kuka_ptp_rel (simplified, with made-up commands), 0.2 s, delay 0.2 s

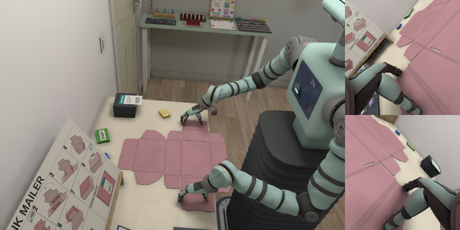R joints 11 34 -28 104 36 -79 61, 429 -230 16, -6 0 -100, 100 0 -6, 81, tips 13 -10 103, 18 89 104, 3 90 105. L joints 6 13 -13 104 28 -85 42, 429 208 15, -7 0 -100, -100 0 7, 81, tips 13 10 103, 18 -90 104, 3 -92 105. Torso joints 334. Base. Camera 540 779 907, 0 -77 -64, -100 -4 6

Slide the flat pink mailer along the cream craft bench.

R: PTP_REL {A1 -2.98, A2 1.25, A3 0.47, A4 2.93, A5 -0.60, A6 0.27, A7 0.30}
L: PTP_REL {A1 -2.54, A2 -0.47, A3 -1.06, A4 2.48, A5 -1.33, A6 -0.21, A7 0.51}
